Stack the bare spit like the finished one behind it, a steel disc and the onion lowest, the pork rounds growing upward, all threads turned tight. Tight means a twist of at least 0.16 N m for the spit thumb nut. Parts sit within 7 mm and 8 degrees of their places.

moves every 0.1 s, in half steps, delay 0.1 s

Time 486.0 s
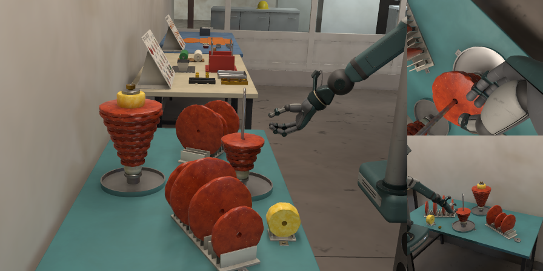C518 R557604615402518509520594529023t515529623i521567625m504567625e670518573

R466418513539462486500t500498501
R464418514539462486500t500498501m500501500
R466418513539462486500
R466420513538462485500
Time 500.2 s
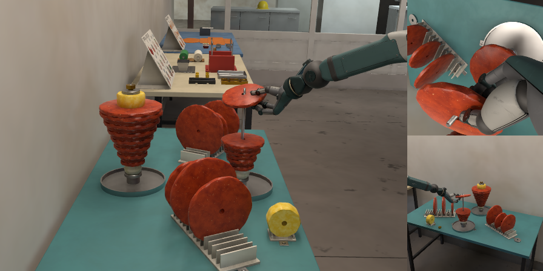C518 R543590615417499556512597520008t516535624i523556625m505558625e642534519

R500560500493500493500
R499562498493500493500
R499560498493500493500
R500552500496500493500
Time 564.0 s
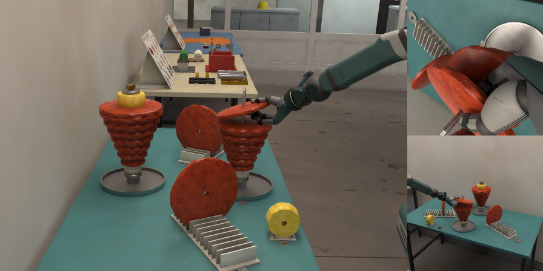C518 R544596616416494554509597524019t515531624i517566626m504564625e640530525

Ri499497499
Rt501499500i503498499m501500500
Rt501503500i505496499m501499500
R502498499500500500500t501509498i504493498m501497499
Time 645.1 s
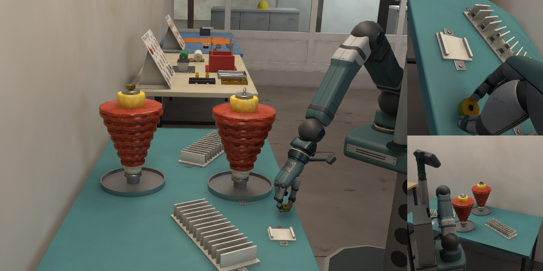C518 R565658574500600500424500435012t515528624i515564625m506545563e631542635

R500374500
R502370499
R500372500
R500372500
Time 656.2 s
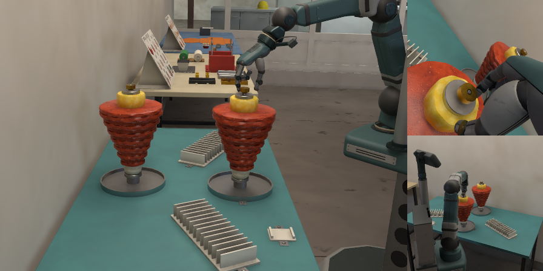C518 R540583625500600500405499469025t515520624i514577626m506543574e650522665

R536500488502496499500
R528500477502494499500i502493499
R515502468500494500500i501498500
R501502466500494500500i500502500
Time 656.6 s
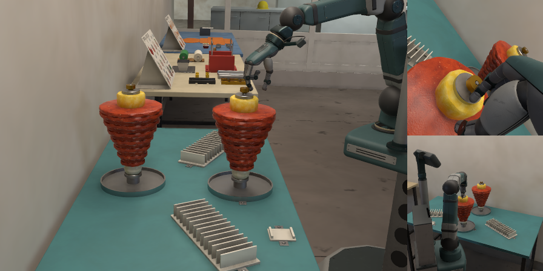C518 R546582624500600500406500467020t515520624i516566624m506543574e655521666

R491500468500494500500i499506501
R481500474i499508501
R471502486i499508501
R466502496500502500500i499508501
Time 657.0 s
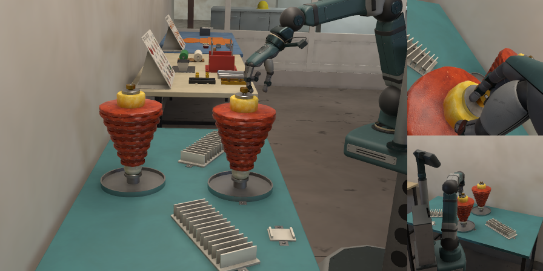C518 R545583619500600500407500464020t515521624i516568625m506543574e653522664

R468502509500504500500i498508501
R473500520500506500500i498508501
R484500520
R494500513i499501500
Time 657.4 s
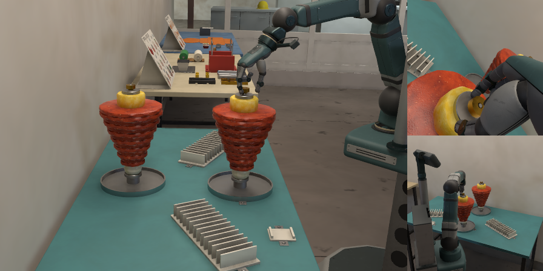C518 R538583620500600500406500466025t515521624i515578626m506543574e647524663

R499500503i500497499
Ri501496499
R499498503
R503498515500502500500i501496500
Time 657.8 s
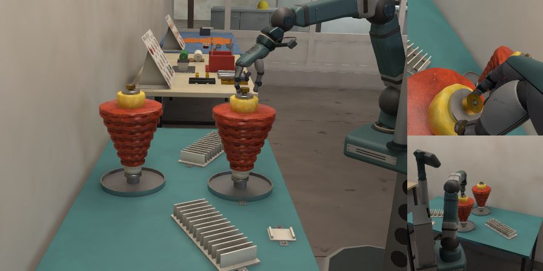C518 R538583620500600500406500467025t515520624i515576625m506543574e647524663

R507498524500504500500
R514500529500506500500i500495500
R522500526i500493499
R530500516i500491499
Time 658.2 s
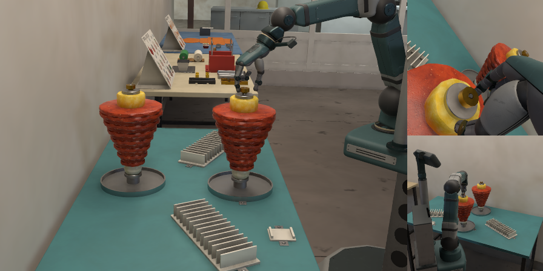C518 R539583624500600500405500469026t515520624i515579626m506543574e649523664

R535500506500498500500i501490499
R534500490502496499500i502489499
R528500477502494499500
R516502466502492499500i502495500
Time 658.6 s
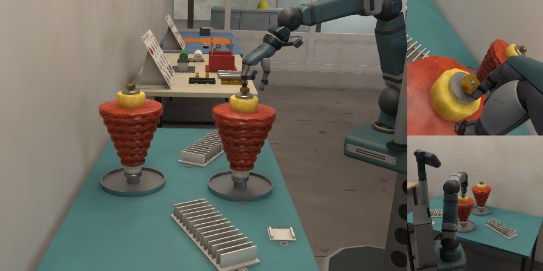C518 R545582626500600500405500468021t515520624i515569625m506543574e655521666

R503502465500494500500
R491502468500494500500i501503501
R481502474i500506501
R473502484i500506501
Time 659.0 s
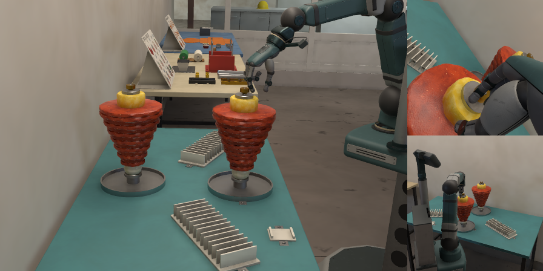C518 R545583620500600500406500465019t515520624i516566625m506543574e654521665

R471502496500502500500i499509501
R471502510500504500500i498510501
R476500521500506500500i498510501
R481500522i498508501
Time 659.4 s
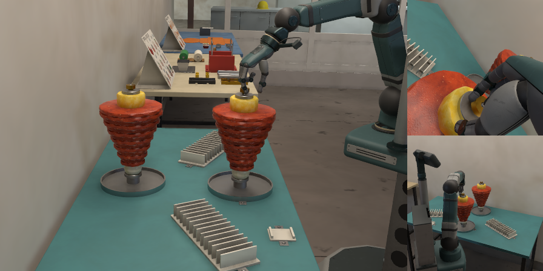C518 R540583618500600500406500465021t515521624i517570625m506543574e649523663

R493500514i498503500
Ri498499499
R501500502
Ri499496499
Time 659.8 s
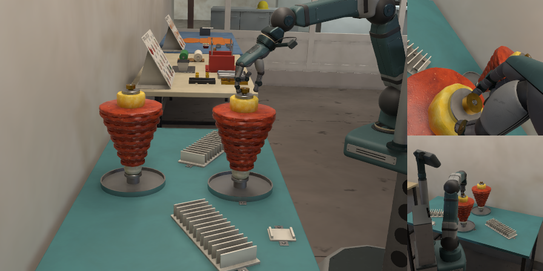C518 R538583621500600500406500467026t515520624i515579626m506543574e648523663

Ri500496500
R502500506500502500500i500495500
R501500516i501495500
R506500523500504500500i501494500
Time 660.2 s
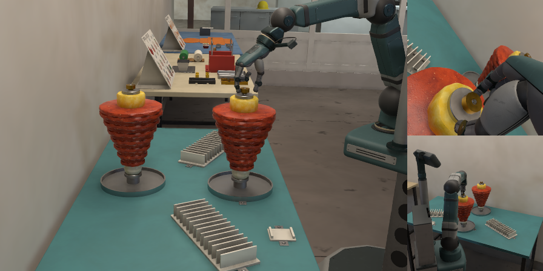C518 R538583621500600500405500467025t515520624i514577625m506543574e648523663

R511500524500504500500
R517500522i501492500
R524500518
R527500508i502490499
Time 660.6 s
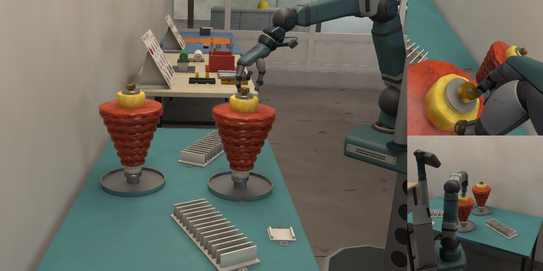C518 R540583626500600500405499469025t515520624i514577626m506543574e651522665

R529500500i502490499
R523500499i503490499
R514500507502500499500
R494500513502502499500
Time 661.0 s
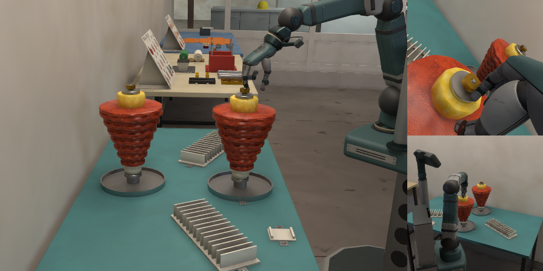C518 R544583627500600500405500470021t515520624i515569625m506543574e654521666

R471500510500504500500i500503500
R458500494500502500500i499506500
R458500477500498500500
R470500465500494500500
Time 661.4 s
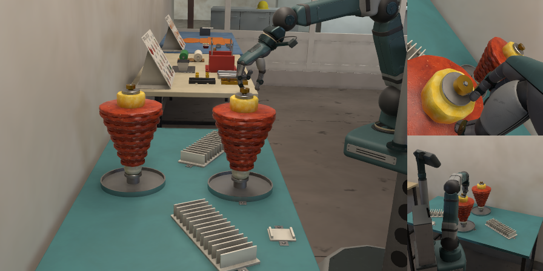C518 R539583627500600500404500471022t515521624i516571625m506543574e651522666

R484500458500494500500
R496500464500494500500
R502500482
R504498495505490504500
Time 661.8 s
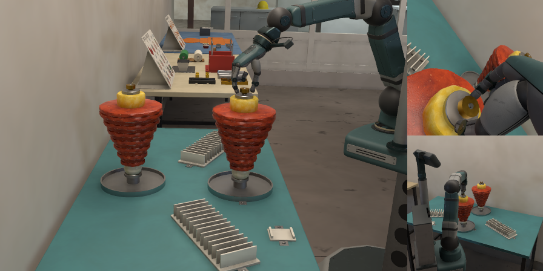C518 R536583620501600500406501467023t515521624i516573625m506543574e645525662

R502500496516476509500
R504500495523462513500
R504500495526458514500
R505500497525458517500
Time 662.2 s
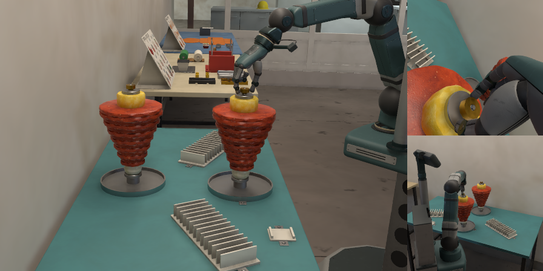C518 R536583620491599513415500447023t515521624i516573625m506543574e646524662

R505502497525460519500
R507502496524460522500
R508502497525460524500
R506502498520468523500
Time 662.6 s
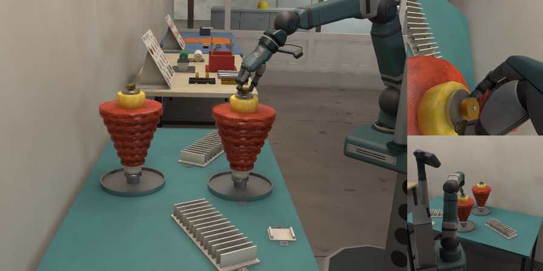C518 R536583620474593524431500427023t515521624i516573625m506543574e648523662

R503500498511484512500
hold
R500500500
hold
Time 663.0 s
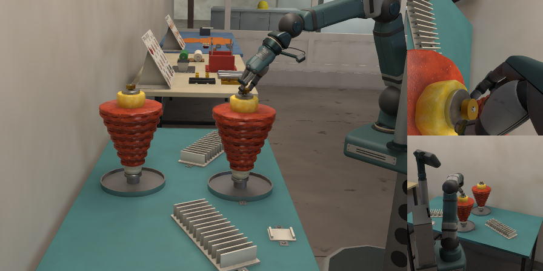C518 R536583619464589527440500420023t515521624i516573625m506543574e651522663

Rt500505500i500497500
hold
Ri500497500
Rt500504500i500497500
Rt500503500i500497500
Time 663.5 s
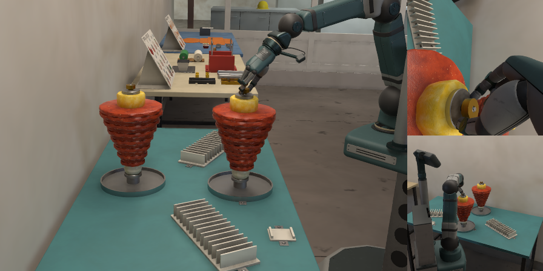C518 R536583620464589527440500420016t515526624i516570625m506543574e651522663

Rt500503500i500497500
Rt500503500i500496500
Rt500503499
Rt501513497i501488497m500500497
Rt502522493i503479493
R498500501497506495500t502524491i503477491m500500497
R497498502491516489500t502525491i504476491m500500497
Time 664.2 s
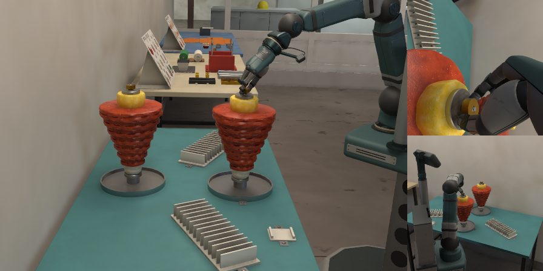C518 R536583620465589527439500421011t516529624i516566625m507543572e651522663

R497498502484522484500m500500497
R495498503483526482500m500500497
R497498502483526482500m500500497
R497498502483526485500
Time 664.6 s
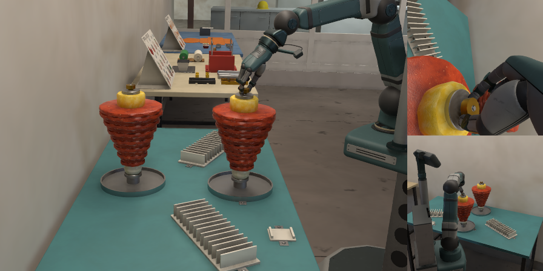C518 R536583620479595522427500431010t514529624i518566625m507543568e648523662

R496498505484528487500t505525491m500500497
R496498505482528488500
R496500505482528488500t507525491m500500497
R497500507483528489500
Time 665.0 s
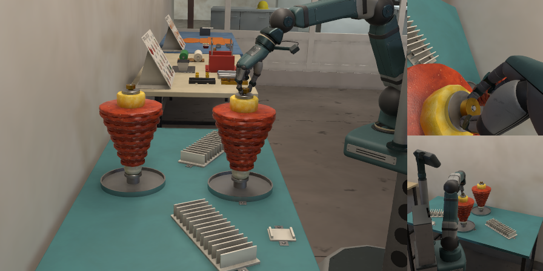C518 R536583620491599513415500447010t512529624i518565625m507544565e646524662

R497500507482528491500
R497498507483528492500t510525491m500501499
R497498507481528493500
R497500507481528493500
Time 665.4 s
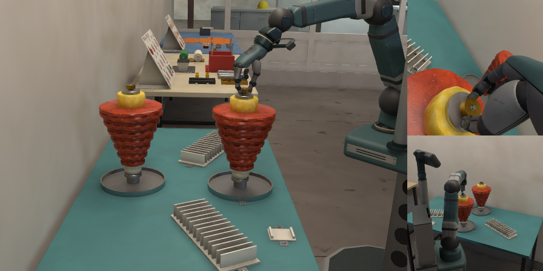C518 R536583620500600500406500466010t511530624i518565625m507544563e645524662

R500500507481530493500
R500500507479530494500t512525491
R500500507481528496500
R500500507479528497500
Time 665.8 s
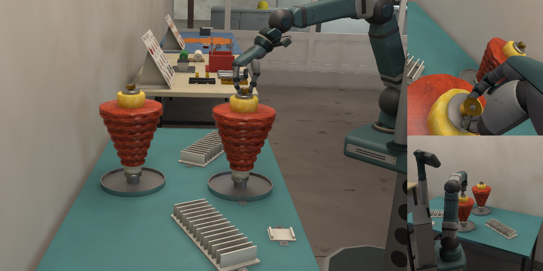C518 R536583620502599486401500486010t510530623i519565625m507544563e647524663

R500500507482524498500t514525491
R500500507487518499500
R500500507490512499500
R500500507493510500500t516525491
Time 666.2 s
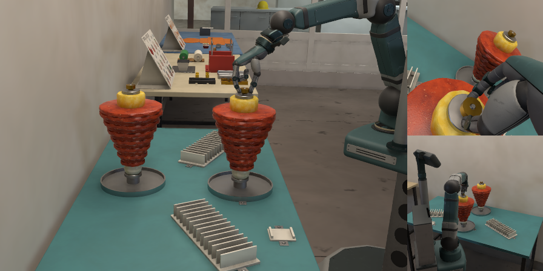C518 R536583620501597477400500498010t510530623i519566625m507544563e648523664

R500500507493510500500
R500500507493510500500
R500500507488514501500t517525490i500477491
R501500509482522502500
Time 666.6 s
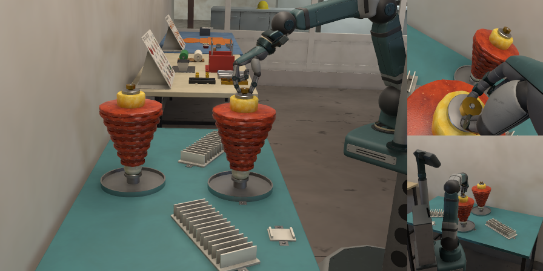C518 R536583620499596472400500504010t511530624i519566625m507544563e649523664

R501502509478526503500
R502502511476526504500
R502502513481522503500t511523491i502477492
R503500515488514501500t502520493
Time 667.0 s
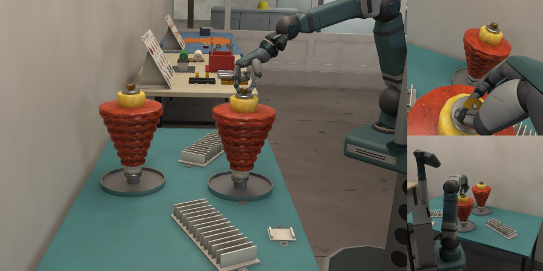C518 R536583619491591459402499520003t527537622i516565625m507544563e652522665

Rt489513495i503478492
Rt488508497
R507502514t488504499
R503498505500500500500 B500500500
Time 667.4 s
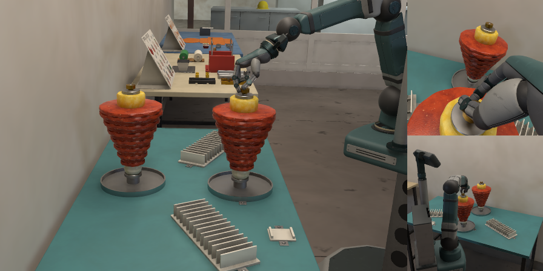C518 R535583619489589456403500523000t529548617i516563624m507544563e653521666

hold
Rt490507498i504477491
hold
R502498503500500500500
Rt491508497i504477491m500501500
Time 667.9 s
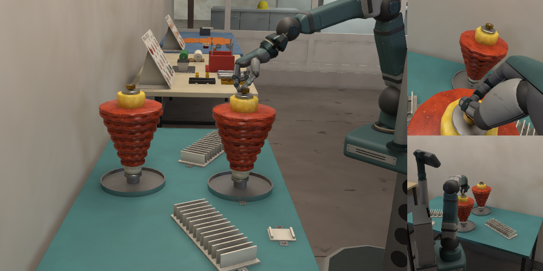C518 R535583619489589455403499523000t527548619i516561624m507544563e652522666

Rt493510496
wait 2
Rt497505498i502489496
Rt500499500i500499500
Rt500497500i500502500
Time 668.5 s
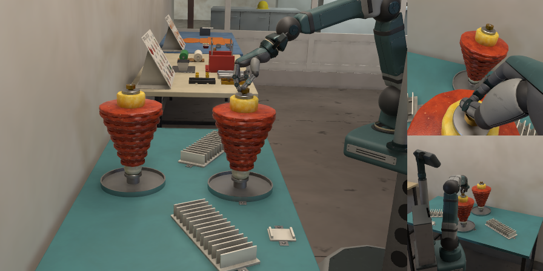C518 R535582618489589455403499523000t526548619i516560624m507545563e652522665

Rt499495501i500503500
Rt496482503i500510500m500500502
Rt491473505i499513500m500497504
Rt487468505i499513500m500498507
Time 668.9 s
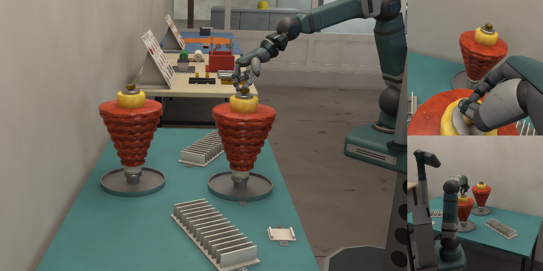C518 R535582619489589455403499523000t526542619i516567625m507545564e653522666

Rt486472503i499504500m500498508
Rt492487501i500499500m500500506
Rt499501500m500501504
Rt502508500
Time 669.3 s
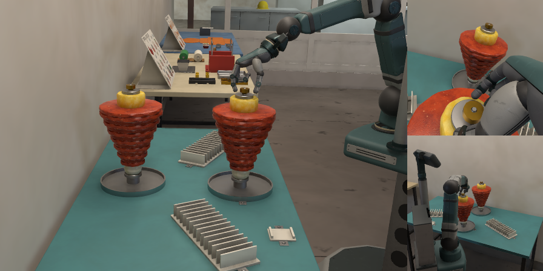C518 R535583619489589455403499523031t512513624i515574625m507543573e653522666

Rm500501502
Rt502504500
hold
hold
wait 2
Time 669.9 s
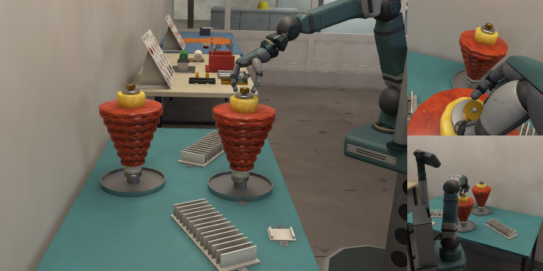C518 R535582619489589455403499523024t515520624i515574625m507544574e653522666

R498500501502500499500
hold
R499500503
hold
hold
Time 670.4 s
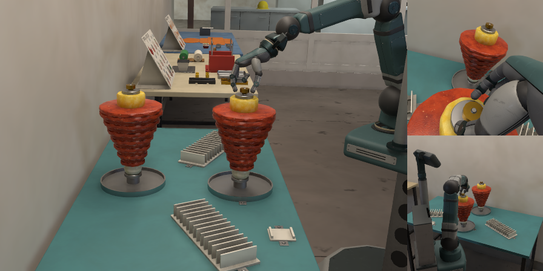C518 R535582619489589456403500523024t515520624i515574625m507544574e652522666

R502502503519482497500
R503502505537462495500
R501502502545452496500
R499500496543448500500
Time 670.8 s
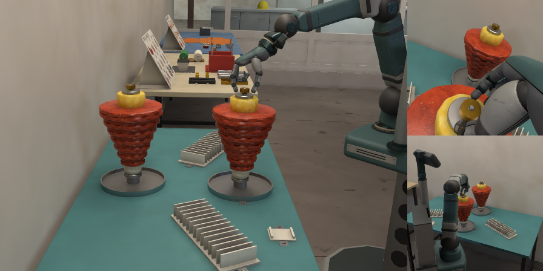C518 R536583620496594466401500511024t515520624i515574625m507544574e650522665

R500498493541448504500
R500498493539446508500
R502500492537446512500
R504500492535446513500
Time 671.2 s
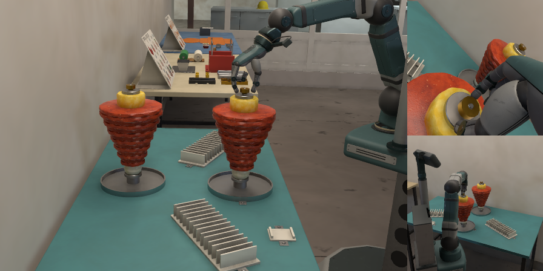C518 R536583620501600495404500474024t515520624i515574625m507544574e646524663

R504500492534448518500
R506500494530450521500
R505500497521468513500
hold
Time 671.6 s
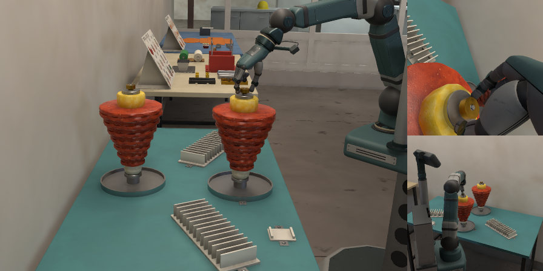C518 R536583620487598517420499440024t515520624i515574625m507544574e647524662

hold
R500500500500500500500
hold
hold
Rt500504500i500496500
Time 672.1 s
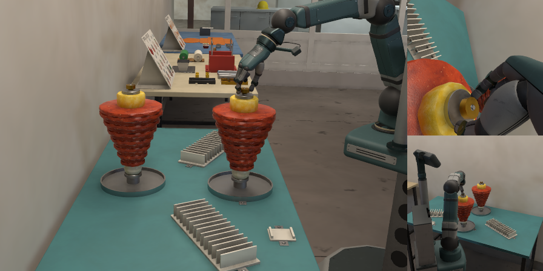C518 R536583620484597520423500436024t515520624i515574625m507544574e647524662

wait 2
Rt500503500i500496500
Rt500503500
Ri500496500
Rt500503500i500501500
Rt500503500
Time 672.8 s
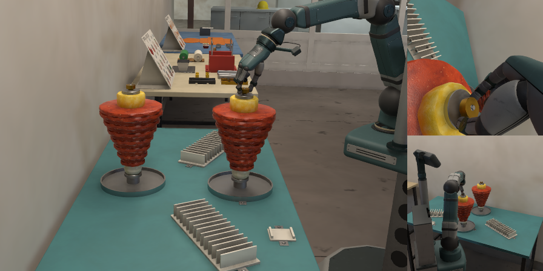C518 R536583620484597520423500436016t516526624i515569625m507544574e647524662

Rt499504500
Rt500503499i501494499
Rt501513496i502484496m500500497
Rt502522493i503476493
R500500500497502499500t502524492i503475492m500500497
R500498500492512496500t502524492i504476492m500500497
R498498501486522490500m500500497
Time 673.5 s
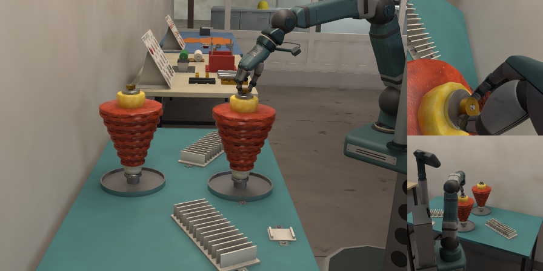C518 R536583620484597519422500437012t516528624i515567625m507544571e647524662

R498498504482526488500m500500497
R498498504483528489500m500500497
R499500503482528491500
R498500504482528491500m500500497
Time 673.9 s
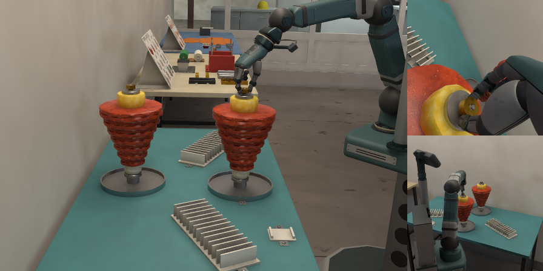C518 R536583620495599510412500453012t514529624i517566625m507544568e645524662

R499498506482530491500
R499500506481530493500t507524492m500500497
R499500506479528494500
R500500507481528496500
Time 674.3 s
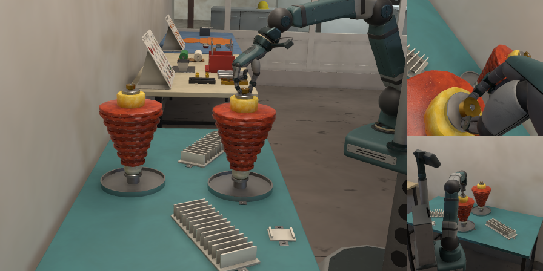C518 R536583620501600496404500472011t511529623i518565625m507544565e645524662

R500500507481528496500t510523492m500501498
R500500507481528496500
R502500506483522497500t513523492
R502500506489516498500
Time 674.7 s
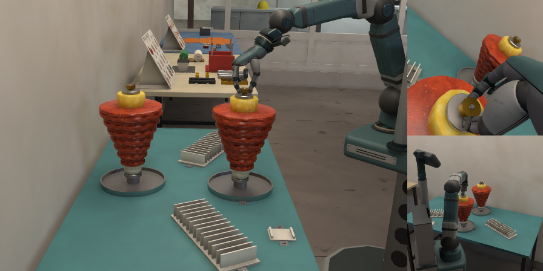C518 R536583620502598483400500491010t509530623i518565625m507545562e647524663

R501500504493510500500
R499500506493510500500t515523492i501477491
R500500507493510500500
R500500507493510500500
